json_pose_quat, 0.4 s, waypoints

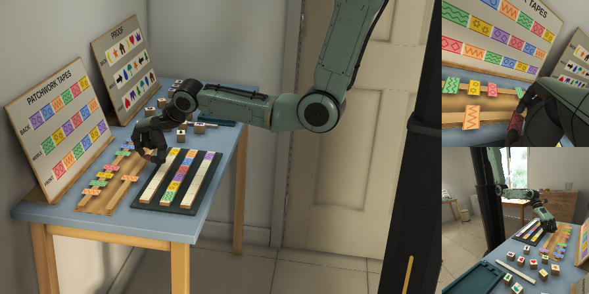R 626 21 836, 7 6 -100, 94 -34 5, 21, tips 22 28 128, 23 83 131, 8 52 84, -13 50 75. Base. Camera -183 1212 1565, 40 -81 -43, -89 -45 3
{"arm": {"position": [0.626, 0.021, 0.836], "rotation": [0.005, -0.817, -0.574, -0.048], "gripper": 0.021, "thumb": [0.022, 0.028, 0.128], "index": [0.023, 0.083, 0.131], "middle": [0.008, 0.052, 0.084], "ring": [-0.013, 0.050, 0.075]}, "base": [0.000, 0.000, 0.000]}

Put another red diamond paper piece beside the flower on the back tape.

{"arm": {"position": [0.608, -0.010, 0.836], "rotation": [0.008, -0.930, -0.359, -0.079], "gripper": 0.020, "index": [0.023, 0.082, 0.130], "ring": [-0.013, 0.049, 0.075]}}
